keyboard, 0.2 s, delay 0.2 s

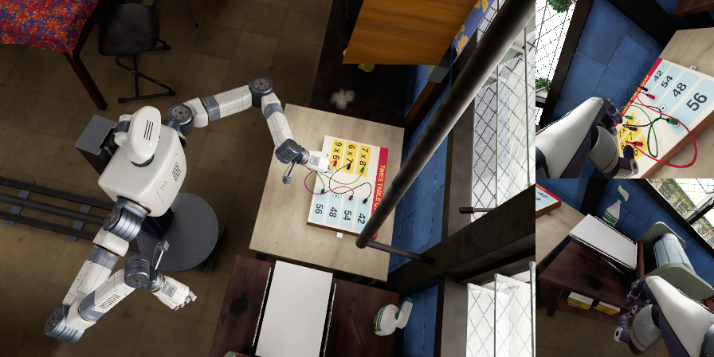R -241 1390 190, 0 100 0, 89 0 -46, 6, tips 17 32 107, 18 63 108, 6 43 74, -10 40 66, -21 39 60. L 253 1487 689, 25 92 29, -93 15 32, 25, tips 16 -19 107, 16 -75 108, 7 -44 74, -10 -41 66, -21 -39 60. Base. Camera 1682, 3 92 40, 100 -3 0

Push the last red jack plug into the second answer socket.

L> a23 r7 w21 k5 q5 j3
